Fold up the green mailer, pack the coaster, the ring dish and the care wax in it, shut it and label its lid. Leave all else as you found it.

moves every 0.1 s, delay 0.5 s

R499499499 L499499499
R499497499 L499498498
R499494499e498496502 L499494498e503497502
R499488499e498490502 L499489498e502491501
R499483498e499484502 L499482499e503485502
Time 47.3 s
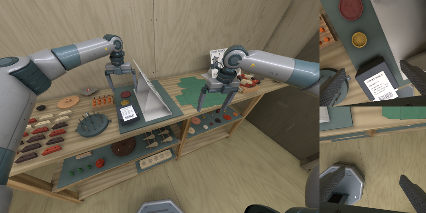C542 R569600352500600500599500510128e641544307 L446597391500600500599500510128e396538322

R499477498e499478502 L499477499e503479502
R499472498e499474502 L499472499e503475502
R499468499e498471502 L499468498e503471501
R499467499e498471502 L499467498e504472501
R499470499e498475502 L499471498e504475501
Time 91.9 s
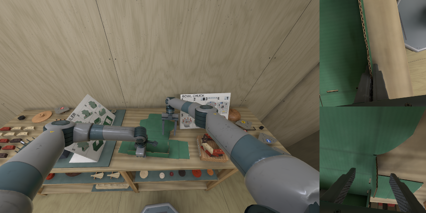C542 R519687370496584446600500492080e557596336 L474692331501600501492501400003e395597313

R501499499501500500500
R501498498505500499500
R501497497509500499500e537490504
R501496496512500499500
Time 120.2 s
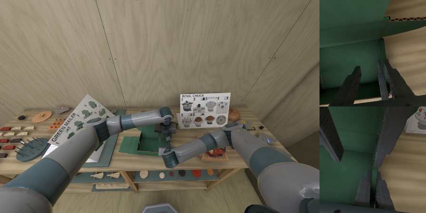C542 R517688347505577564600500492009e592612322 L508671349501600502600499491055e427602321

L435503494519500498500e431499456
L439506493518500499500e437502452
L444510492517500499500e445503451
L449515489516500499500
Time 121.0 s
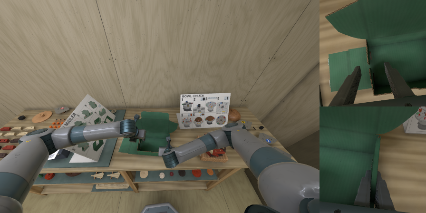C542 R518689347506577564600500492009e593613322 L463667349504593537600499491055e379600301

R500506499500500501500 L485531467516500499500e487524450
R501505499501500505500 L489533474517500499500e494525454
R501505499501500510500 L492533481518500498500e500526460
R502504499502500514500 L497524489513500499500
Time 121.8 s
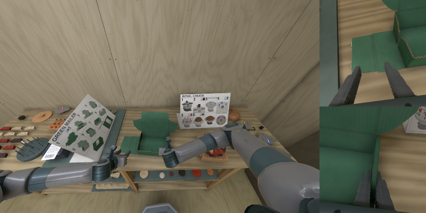C542 R518689347505577564600501492009e594612322 L440684333506573568600500491055e358610265

R499504499500500500500 L502499520
R499505500500500495500 L503498516
R499505500499500490500e478501510 L504498508
R498506500499500487500e472501512 L504497502
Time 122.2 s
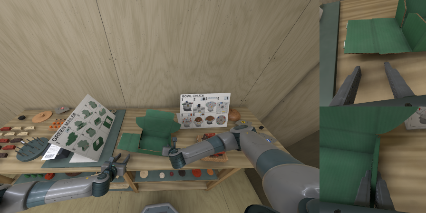C542 R518688347492575565598517492009e603612318 L439690332507564576600500491055e359615259

R498506500499500487500e471502511 L506496500
R499506499499500487500e473503509 L508494499
R499506499499500489500 L511493499
R500506499499500492500 L511492499
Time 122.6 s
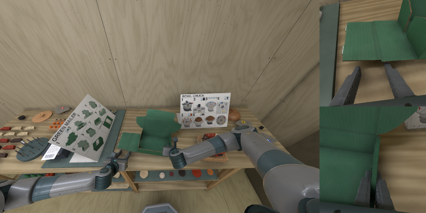C542 R518688347493576565598516492009e603612318 L440690337507564576600500491055e360615262

L512491499500501499500
R501506499500499498500 L514490500496505495500
R502506499500500500500 L515490502492510491500e487476511
R502506499500500501500 L515491504490513489500
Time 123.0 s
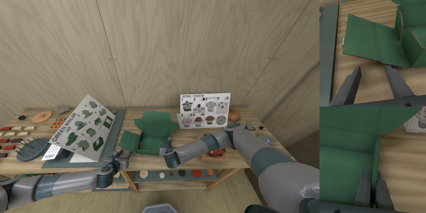C542 R518689347504577564600502492009e594612322 L442689338507564576600500491055e361616263

R502506499500500502500 L514492506490513488500
L513490506490511488500
L512485507491510489500
L509474507494507493500
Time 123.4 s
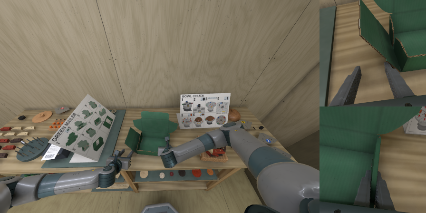C542 R517689347507577564600498491009e591613323 L446686338511566574599497488055e361614266

R501506499500499499500 L506465508
L504459508499500499500e495475514
L505459510500498502500
L507466509500495505500
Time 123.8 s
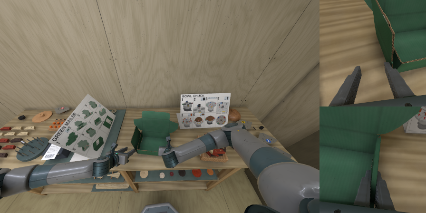C542 R518688347506577564600500491009e593613322 L450684339528571564596484476055e357606269

L510476508500493509500
L511486506501491511500
L512492506501490512500
L515499505501490511500
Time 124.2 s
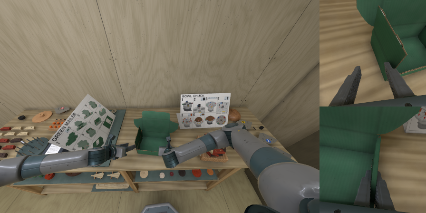C542 R518688347505577564600501491009e593613322 L453672342536573559593477472055e354595274

L518504505501491509500
L519510505501493507500
L518514506501495506500
L515518507e525515514
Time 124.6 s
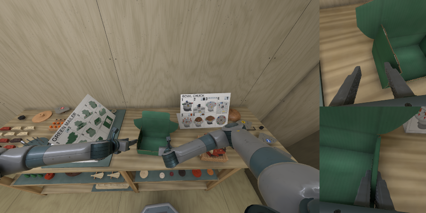C542 R518688347506577564600501491009e593613322 L455664345526575561596485478055e358595281

L512521508501498502500e519513508
L508523508e512511503
L503524508e508510499
L499523507
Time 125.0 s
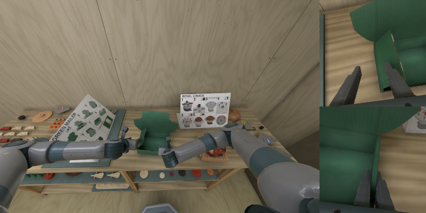C542 R518688347506577564600500490009e593613322 L460664347511577563599496488055e370602291

L496523506
L497524506
L500528505
L502528505
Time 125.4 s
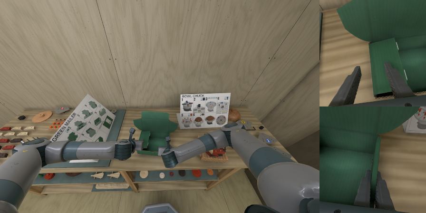C542 R517689347506577564600500490009e592613322 L464671349507577564600500490055e377606295

L502526505e509510500
L501518503
hold
hold
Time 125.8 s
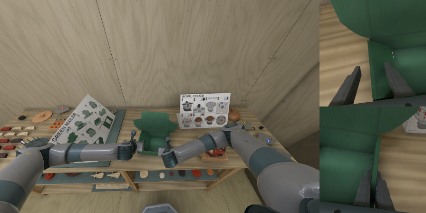C542 R517689347506577564600500490009e592613322 L464679351507576564600499490056e378610293

hold
R500499500500500500500 L500500500
hold
hold
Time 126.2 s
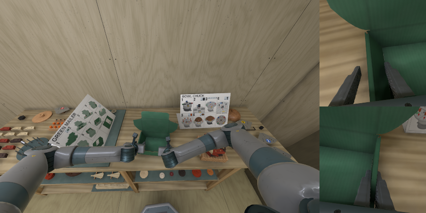C542 R517689347506577564600500490009e592613322 L464688353506576564600500491056e380613292

hold
hold
R501499498500500500525 L500499499500500500460
L501499499500500500460
L501499499500500500460
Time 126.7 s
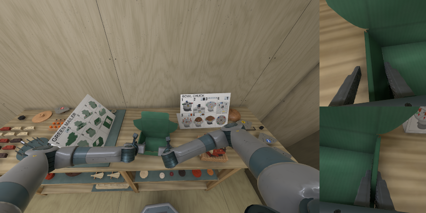C542 R517689347506577564600500490009e592613321 L464688353506577564600500491056e380613292

L501499499500500501490
L501500498500500501490
R500500500 L502499499500500501491
L501499499500500501491
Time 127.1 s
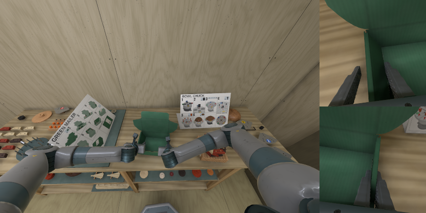C542 R517689347506577564600500490013e592613321 L464688353506577564600500491046e381613292

L501499499500500501495
L500499499500500501495
hold
hold
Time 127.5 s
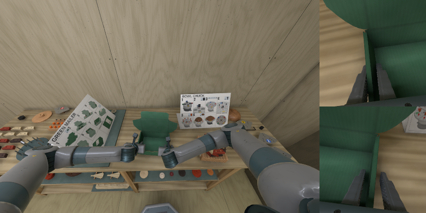C542 R518689347506577564600500490034e593613321 L465688353507577564600499491017e381613292

hold
hold
hold
hold
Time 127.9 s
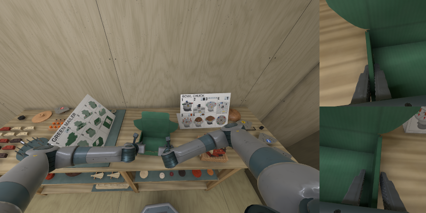C542 R517689347506577564600500490034e592613321 L465688353506577564600500491009e381613292

R500500498500499500500 L499499499
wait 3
R500484488498500500500 L500499499501500500508
R500467479495500501500e504488507
R500451477490500501500e506477513
R498445482485501501500e506469517 L501499498500500500500
R489451493482501501500e499468519
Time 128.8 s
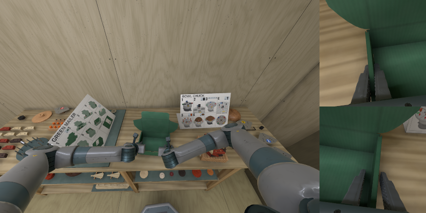C542 R517689346506577564600500491034e593613321 L464688353506577564600500491009e381613292

R477463502480501502500e489471520
R462479512478500502500e475477520
R451490519478500502500e464484519
R444497523478500502500e455489517
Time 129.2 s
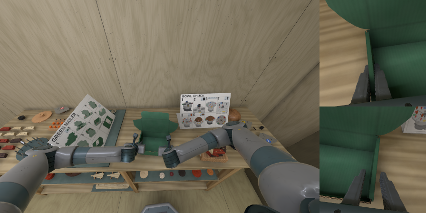C542 R517680341505580560600500491034e594610323 L464688353506576564600500491009e381613292

R442500522479500503500e450493514
R440502519481500503500
R440504515485500502500 L500499499
R442507512488500502500
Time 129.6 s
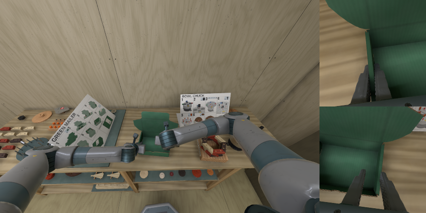C542 R508666342504593536600500491034e587598331 L464688353506577564600500491009e381613292

R448510509490500502500
R465516506
R483520503497500501500
R496522500
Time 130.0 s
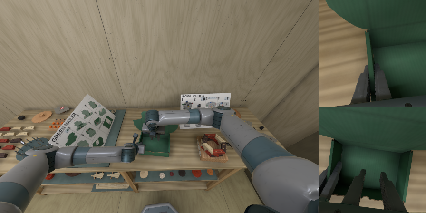C542 R491666349502599514600499490034e574597335 L465688352506577564600500491009e381613292

R502520499
R502517499 L502500499
R502518499e498506497 L502501499
R502518499 L502502499
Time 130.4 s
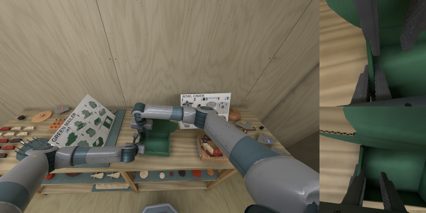C542 R472671353500600500600500490034e554599335 L465688352506577564600500491009e381613292

hold
hold
hold
hold
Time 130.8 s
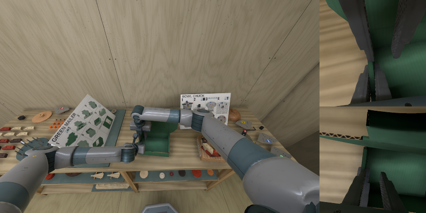C542 R470675354499600500600501490033e553601334 L464688353506577564600500491010e381613292

R502516499500500497500
hold
L500500501
hold
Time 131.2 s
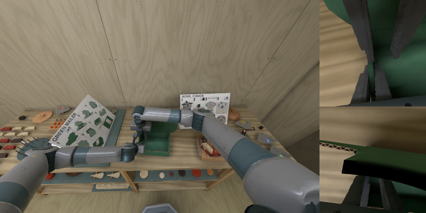C542 R470676355497600500600503490032e554601335 L464689354506576564600500491010e380614293

hold
hold
L500500500500500500500
hold
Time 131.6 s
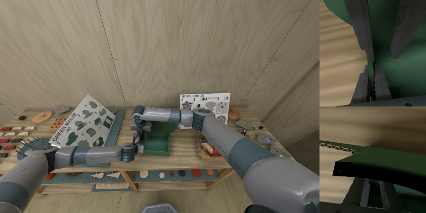C542 R470676355497600500600503491032e554601335 L464688354506576564600500491009e380614293

hold
hold
L500500500500500501540
L500500500500500501540
L500500501500500501540
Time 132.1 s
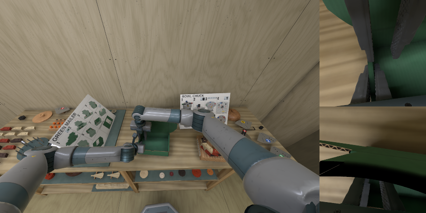C542 R470676355497600500600503491033e554601335 L464688354507576564600499490010e379613292

L500500501500500501539
hold
R507516498
hold
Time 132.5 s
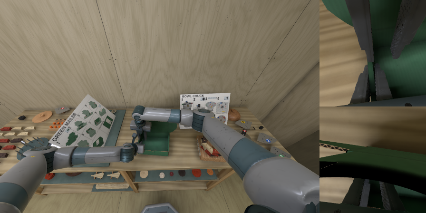C542 R469676355497600500600503491034e554601335 L464688354507576564599499490026e379613292

R512503497
R518486496
R531473493
R544464490500499498500 L501498498
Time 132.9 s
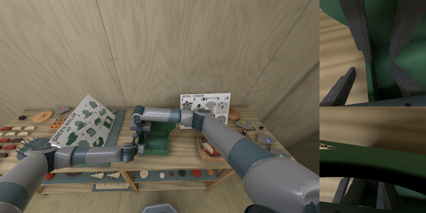C542 R469676355496600500599504491034e554601335 L464689354507576564600499490080e380613292

R555464490500498499500 L501485489498499500500
R558467493500496501500e558481502 L502468477496499501500
R556467502499494503500 L501452474491499501500
R554466510499492504500 L499446476485500502500e493463522
